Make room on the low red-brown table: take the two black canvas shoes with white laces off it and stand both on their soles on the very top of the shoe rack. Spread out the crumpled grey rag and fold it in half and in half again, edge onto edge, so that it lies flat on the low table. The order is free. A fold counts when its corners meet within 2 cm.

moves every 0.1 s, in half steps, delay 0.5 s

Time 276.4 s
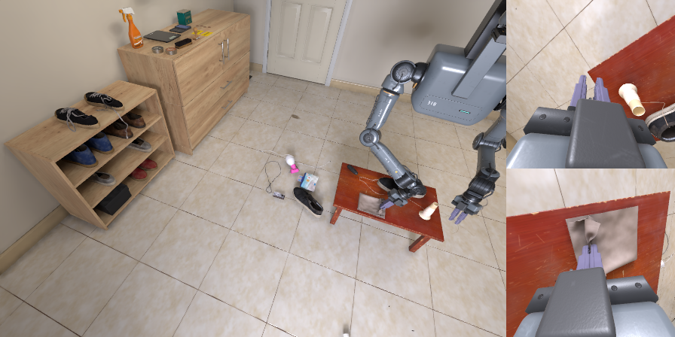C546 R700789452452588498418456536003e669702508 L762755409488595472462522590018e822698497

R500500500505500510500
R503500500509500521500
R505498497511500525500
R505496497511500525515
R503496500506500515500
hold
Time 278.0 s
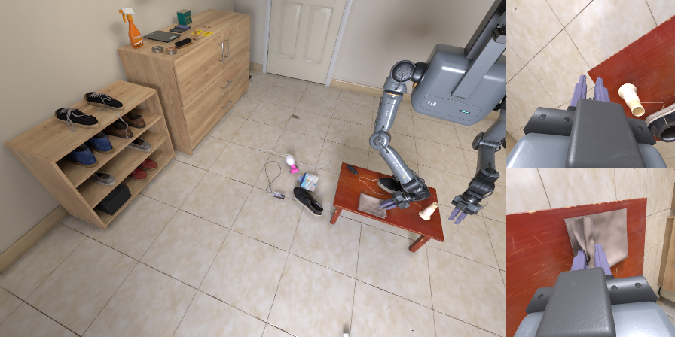C546 R701789452436577506428438531018e680701501 L762755409488595472462522590018e822698497

hold
hold
hold
hold
hold
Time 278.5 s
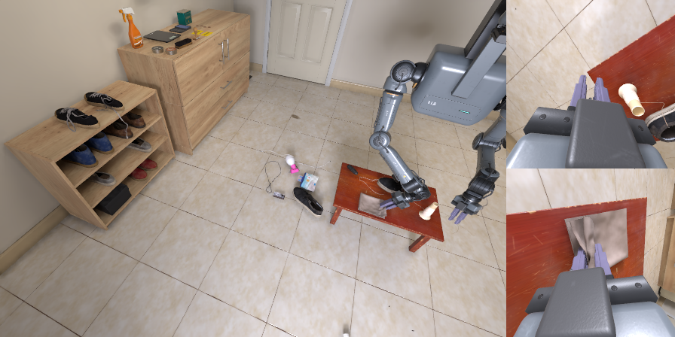C546 R701789452436577506428438531018e680701501 L762755409488595472462522590018e822698497

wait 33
R504496498
R510492498
R521484497
R528476498498500499500
R529470496498500493500
R524468497496500489500
R517468496493500484500
R511470496490500478500
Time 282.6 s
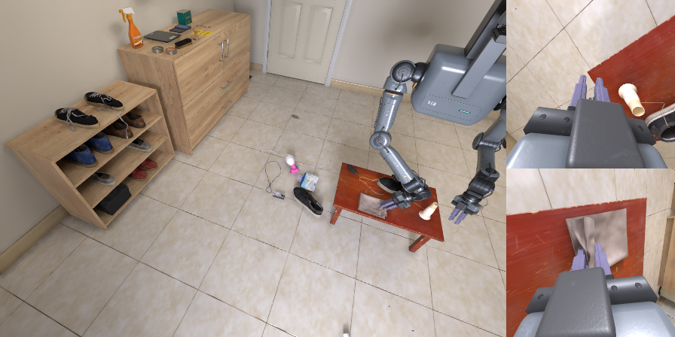C546 R702787452436577506428438531018e681701501 L762755409488595472462522590018e822698497

R504478498491500482500
R501484498495500488500
hold
R504498498
hold
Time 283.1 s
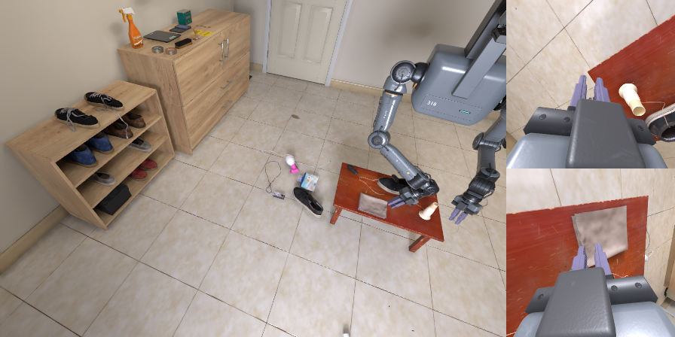C546 R709779450445584502422448534018e677703507 L762755409488595472462522590018e822698497

hold
hold
hold
hold
R498500499
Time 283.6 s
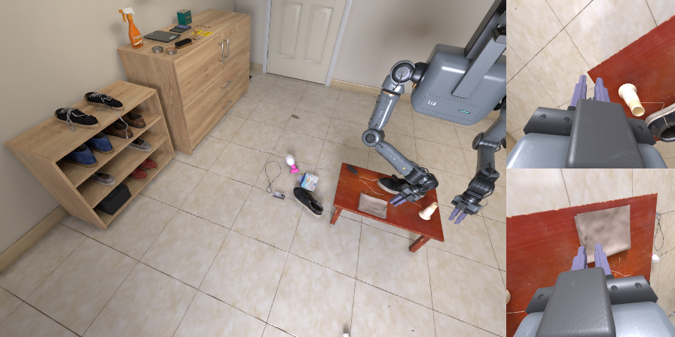C546 R710776450452588499418456536018e675703510 L762755409488595472462522590018e822698497

hold
hold
hold
R495496503497500495500
R488492505495500490500
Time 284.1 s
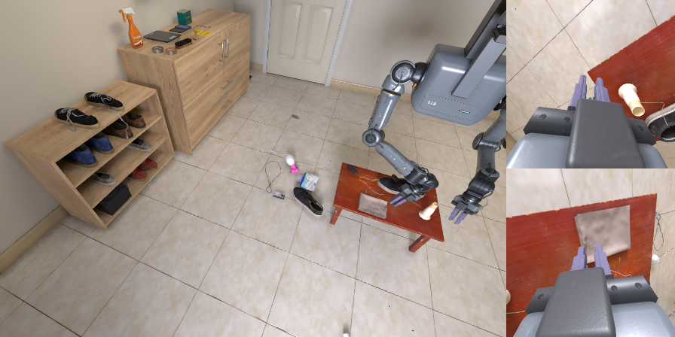C546 R710776450452588499418455536018e675703510 L762755409488595472462522590018e822698497

R474486509491500482500
R465478510488500477500
R458472512485500474500
R457472514485498471500
R453472515485496474500e449486572
R447472516486496480500
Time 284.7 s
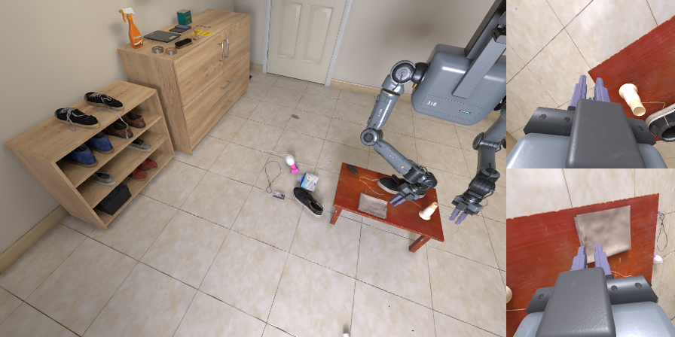C546 R708774451457590496416461537018e669704516 L762755409488595472462522590018e822698497

R437474515487496484500
R429478519488494487500
R421480522488494493500
R416480526488492498500
R410480526489490501500
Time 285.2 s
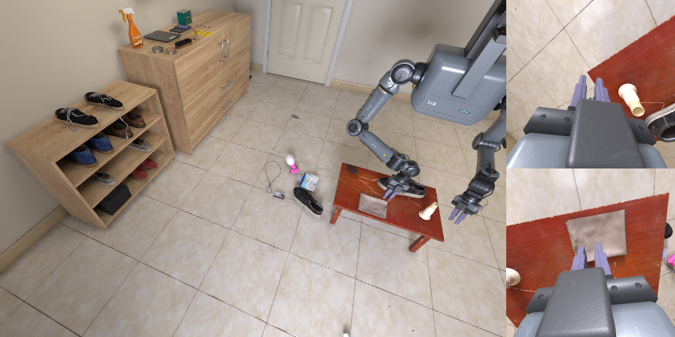C546 R696767454480596482408489539018e654701535 L762755409488595472462521590018e822698497

R407482526490490502500
R407482526490490502500e430418543
R411482525490492502500e440418541
R422484521492492504500e458430535
R439488517492494504500e471444528
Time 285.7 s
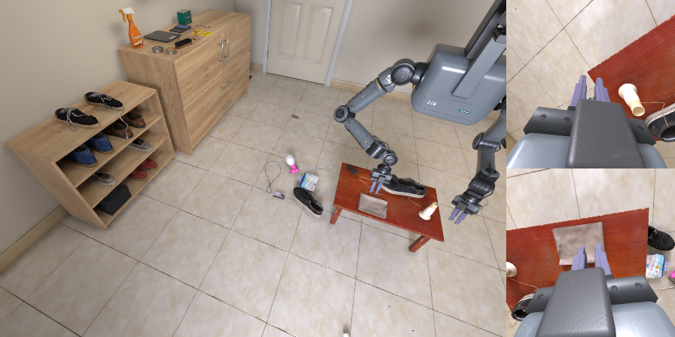C546 R674760461490595470406500533018e634687551 L762755409488595472462521590018e822698497

R461492512496496502500
R478496508497498500500
R490498502
hold
hold
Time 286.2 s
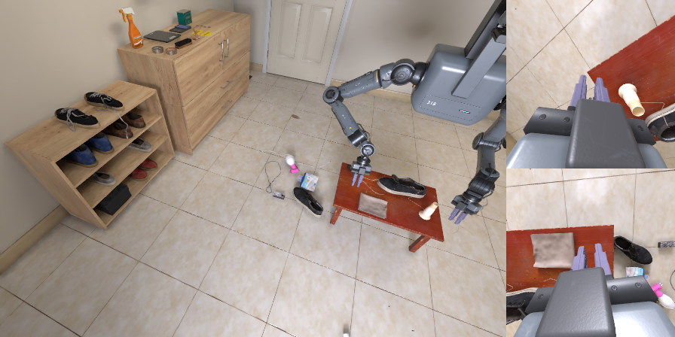C546 R650756467490592461403500525018e620667562 L761755409488595472462521590018e822698497

hold
hold
hold
R500502500
hold
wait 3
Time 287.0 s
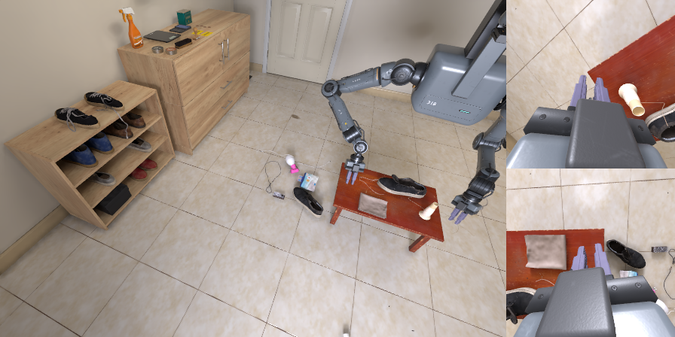C546 R646755469490591459403500524018e619664563 L762755409488595472462522590018e822698497

hold
hold
hold
hold
hold
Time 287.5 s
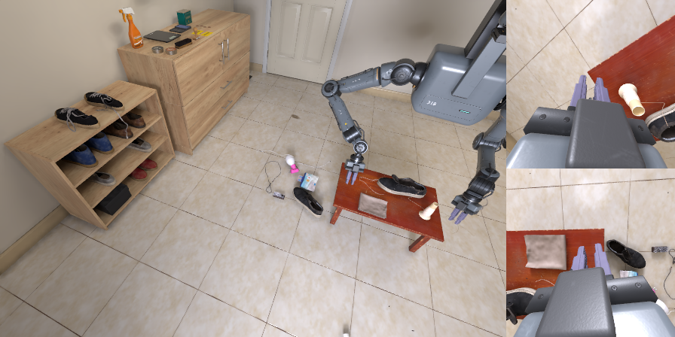C546 R646755469490591459403500524018e619664563 L762755409488595472462522590018e822698497

hold
hold
hold
hold
hold
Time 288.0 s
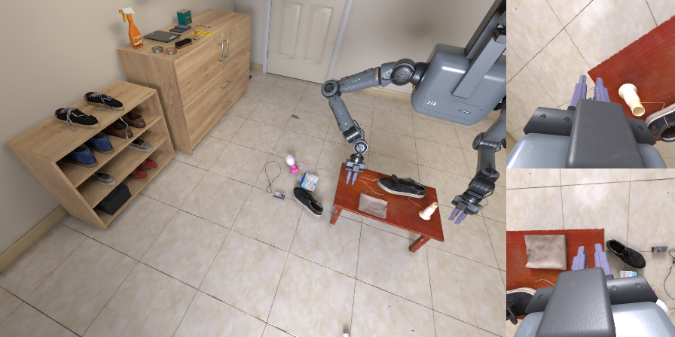C546 R646755469490591459403500524018e619664563 L762755409488595472462522590018e822698497

done
